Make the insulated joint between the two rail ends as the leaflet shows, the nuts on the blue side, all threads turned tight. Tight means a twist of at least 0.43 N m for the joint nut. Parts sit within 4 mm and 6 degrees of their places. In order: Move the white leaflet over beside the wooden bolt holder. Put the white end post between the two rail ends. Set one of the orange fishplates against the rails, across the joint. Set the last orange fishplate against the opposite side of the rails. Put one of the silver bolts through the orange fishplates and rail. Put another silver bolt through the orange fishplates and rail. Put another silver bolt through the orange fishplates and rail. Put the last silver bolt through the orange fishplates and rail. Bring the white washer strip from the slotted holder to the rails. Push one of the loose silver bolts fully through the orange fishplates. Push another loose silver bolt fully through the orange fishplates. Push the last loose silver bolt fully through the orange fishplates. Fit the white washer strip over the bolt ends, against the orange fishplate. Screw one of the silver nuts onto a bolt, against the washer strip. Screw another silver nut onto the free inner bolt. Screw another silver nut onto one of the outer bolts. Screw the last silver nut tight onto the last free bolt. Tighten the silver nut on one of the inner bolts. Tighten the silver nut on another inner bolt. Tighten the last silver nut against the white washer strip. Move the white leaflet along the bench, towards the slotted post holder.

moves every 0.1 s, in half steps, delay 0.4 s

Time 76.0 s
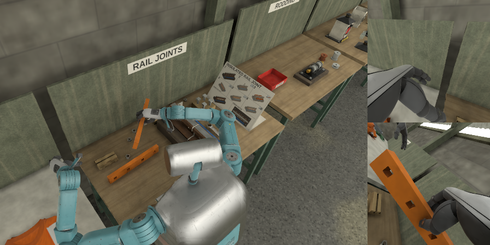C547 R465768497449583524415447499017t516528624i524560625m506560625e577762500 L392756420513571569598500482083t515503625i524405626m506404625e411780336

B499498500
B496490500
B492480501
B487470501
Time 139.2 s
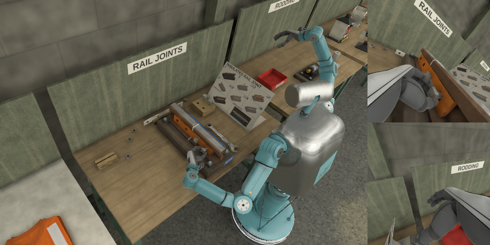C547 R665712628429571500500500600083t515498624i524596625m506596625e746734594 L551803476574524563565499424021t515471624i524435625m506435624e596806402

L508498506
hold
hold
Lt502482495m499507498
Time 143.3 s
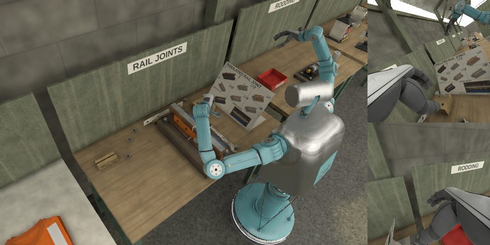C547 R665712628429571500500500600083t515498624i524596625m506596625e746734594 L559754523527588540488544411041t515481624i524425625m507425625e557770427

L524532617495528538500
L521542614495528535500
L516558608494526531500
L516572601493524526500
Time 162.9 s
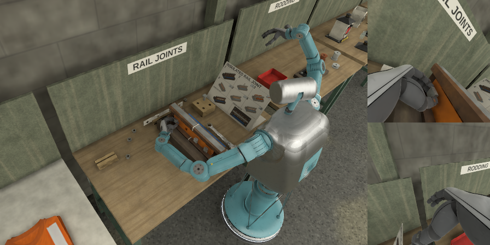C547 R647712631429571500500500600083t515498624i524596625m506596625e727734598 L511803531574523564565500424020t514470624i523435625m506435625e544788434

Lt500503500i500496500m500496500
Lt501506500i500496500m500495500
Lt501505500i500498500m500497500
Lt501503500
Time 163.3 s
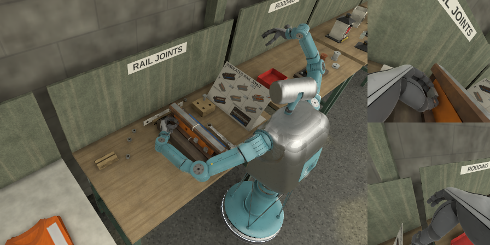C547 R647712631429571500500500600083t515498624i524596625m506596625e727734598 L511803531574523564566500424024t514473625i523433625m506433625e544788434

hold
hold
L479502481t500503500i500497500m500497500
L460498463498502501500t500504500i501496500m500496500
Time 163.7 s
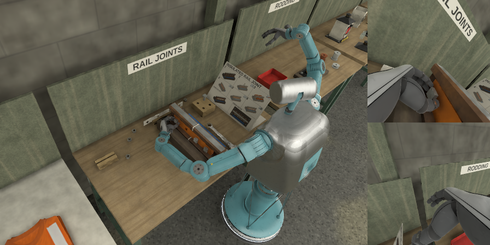C547 R647712631429571500500500600083t515498624i524596625m506596625e727734598 L511803531574522564566500424033t515477625i523429625m506428625e544788434

L456484453497502505500
L470466454493502511500i500498500
L503436466485502523500
L537412482478502533500
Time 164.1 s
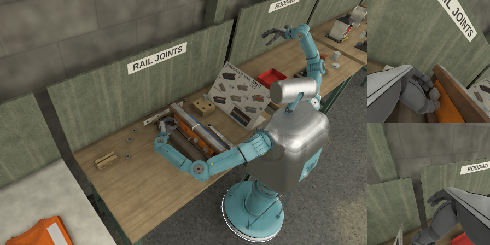C547 R647712631429571500500500600083t515498624i524596625m506596625e727734598 L508803528574523564565500424036t515479625i523428625m506427625e543788434

L565400506476502540500
L580400525473502543500
L586408545470502545500
L588416560470502545500
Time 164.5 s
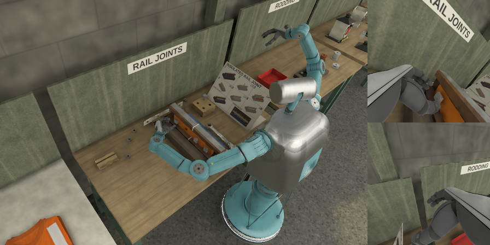C547 R646712631429571500500500600083t515498624i524596625m506596625e727734598 L504794520571536560564502423042t515482625i524425625m506424625e542781430

L587428574470500545500
L583440585469498544500
L577452597469498544500
L573462605470496543500e477464664
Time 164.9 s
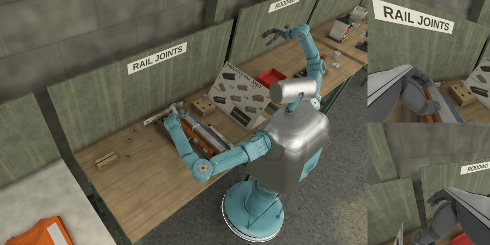C547 R647712631429571500500500600083t515498624i524596625m506596625e727734598 L521775526555568548562506421042t515482625i523425625m506424625e541765420

L570474611471496540500
L567486613469496538500
L562500617470496535500
L558514621470496533500
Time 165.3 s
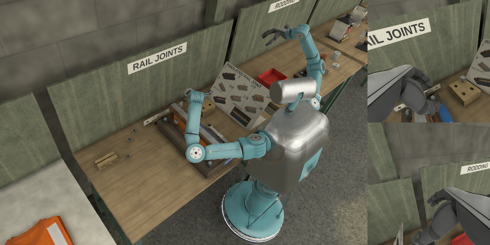C547 R647712631429571500500500600083t515498624i524596625m506596625e727734598 L537764544528591530559508420042t515482625i523425625m506424625e534764444

L552528620471496531500
L547542617472496528500
L539560610473496524500
L534578601477498522500e604498598
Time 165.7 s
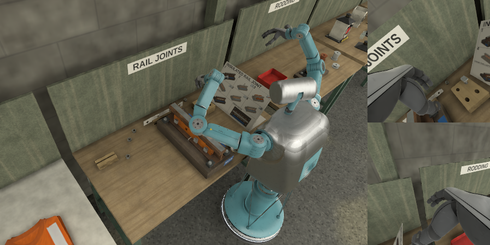C547 R647712631429571500500500600083t515498624i524596625m506596625e727734598 L550763567501600509560506420042t515482625i523425625m506424625e538753479

L524596583481500518500e593506576
L516604564486500511500e581522558
L509596539492500506500e552534535
L504578520
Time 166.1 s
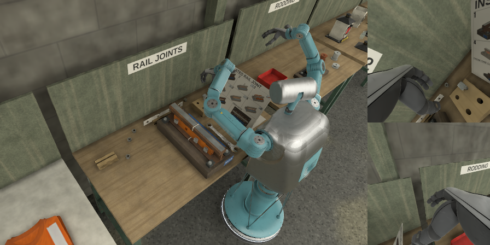C547 R647712631429571500500500600083t515498624i524596625m506596625e727734598 L559772590481597488562502422042t515482625i523425625m506424625e557746508

L499546506
hold
hold
L500502500499500498500
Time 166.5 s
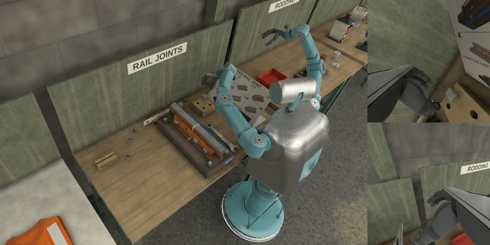C547 R647712632429571500500500600083t515498624i524596625m506596625e727734598 L563791601473594478563500422042t515482625i523425625m506424625e575750520

hold
hold
L498524501
L497544500
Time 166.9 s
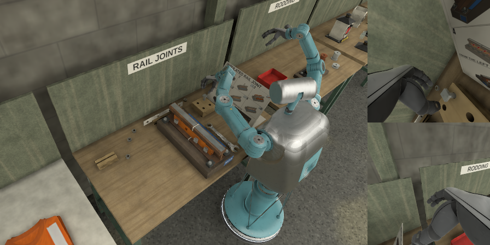C547 R647712631429571500500500600083t515498624i524596625m506596625e727734598 L562795601473594479562500422042t515482625i523425625m506424625e575753521

L497548500500498500500
L497540500
L500534500
L500526500
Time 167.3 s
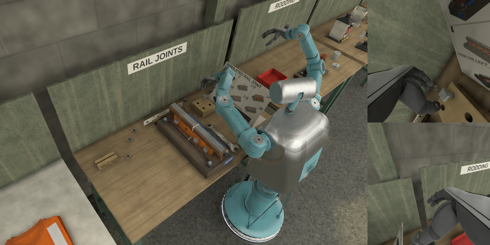C547 R647712631429571500500500600083t515498624i524596625m506596625e727734598 L562798602474594478563500422042t515482625i523425625m506424625e576753521

L500516500
hold
hold
hold
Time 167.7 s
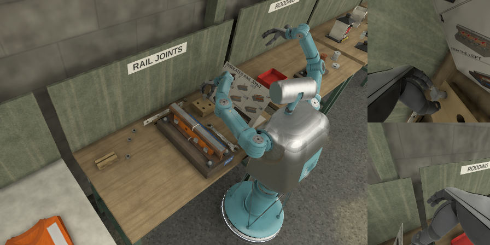C547 R647712631429571500500500600083t515498624i524596625m506596625e727734598 L562806601474594478563500423042t515482625i523425625m506424625e576758521

Lt500494500i500505500m500504500
hold
Lt500494500i500505500m500504500
Lt500495500i500505500m500504500
Lt500495500i500505500m500504500
Lt500495500i500505500m500504500
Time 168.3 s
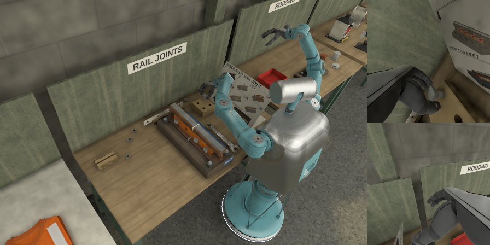C547 R647712631429571500500500600083t515498624i524596625m506596625e727734598 L562808601474594478563500422040t515481625i523426625m506425625e576760521

Lt500495500i500505500m500504500
Lt500500499i500501500m500504501
Lm500504500
Lt501494498i500504499m500501499
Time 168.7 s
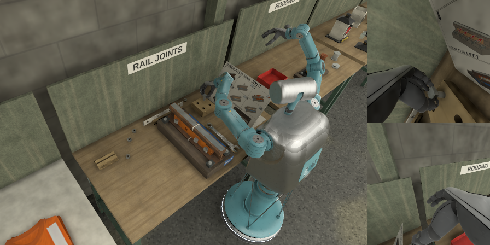C547 R647712631429571500500500600083t515498624i524596625m506596625e727734598 L562808601474594478563500422027t515474625i523432625m506430625e576760521

Lt501485497i499507498m500503498
Lt502477494i499511497m500506497
Li498511497m500508497
Lt502479493i498512496m500509496
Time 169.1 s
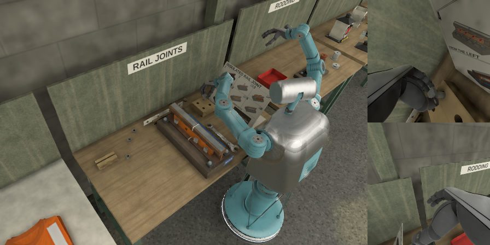C547 R647712631429571500500500600083t515498624i524596625m506596625e727734598 L562808601474594478563500423024t515473624i524434626m506434626e576760521

hold
hold
L500482500
L500462500
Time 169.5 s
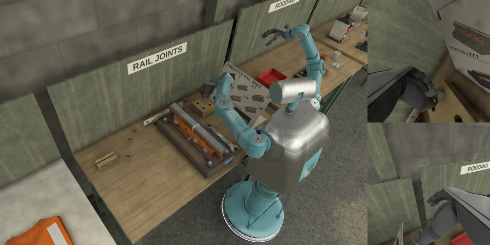C547 R647712631429571500500500600083t515498624i524596625m506596625e727734598 L562808601474594478563500422021t515470624i524435626m506434625e576760521

L500452500
L502452499
L500452500
L500452500
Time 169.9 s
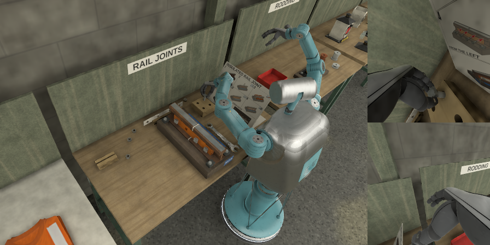C547 R647712632429571500500500600083t515498624i524596625m506596625e727734598 L562807601474594478563499423020t515470624i523435625m507434625e576759521

L499448498502500499500
L497442497
L493430495503502497500e492454491
L491418492506502495500e484442480
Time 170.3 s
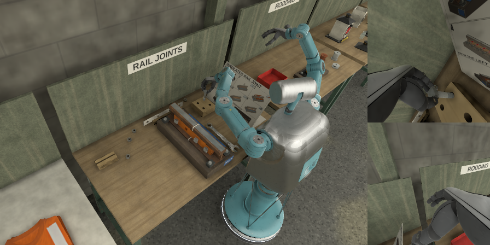C547 R647712631429571500500500600083t515498624i524596625m506596625e727734598 L562797601474594478563500422020t515470624i523435625m507434625e576754521

L484402484511500491500e474442475
L477392478513502487500e467452470
L469386471516502484500e461456462
L464386462519502482500e455456454
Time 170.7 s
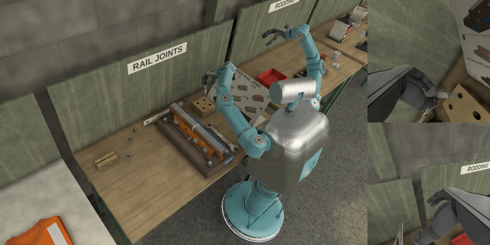C547 R647712632429571500500500600083t515498624i524596625m506596625e727734598 L561784601475595480563500422020t515470624i523435625m507434625e575747520

L458390455521502478500e451460447
L451398447522502474500
L445410436523502471500
L439420426524500470500
